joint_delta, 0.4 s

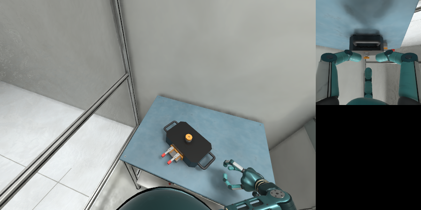R joints 70 19 87 39 -86 -157, 375 -298 134, 53 61 -60, -45 79 41, 38, tips 0 -27 137, 24 14 136, -24 14 137. Torso joints 736. Base. Head 7 46. Camera 110 10 832, 69 9 -72, 12 -99 0

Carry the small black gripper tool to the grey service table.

R516526534507441527501i500500500m500500501
